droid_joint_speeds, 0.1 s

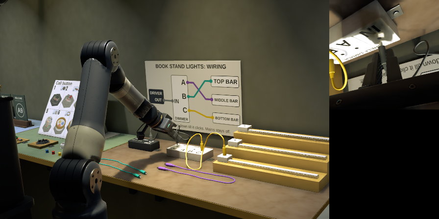R joints -21 38 84 -57 30 79, 656 128 68, 70 -18 -69, 25 97 0, 10. Torso joints 388. Base. Camera -545 -829 497, 75 63 -20, 63 -77 -7

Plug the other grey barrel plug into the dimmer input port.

[0.00, 0.03, 0.03, -0.08, -0.03, 0.10, 1.00, 0.000, 0.000, 0.000, 0.00]
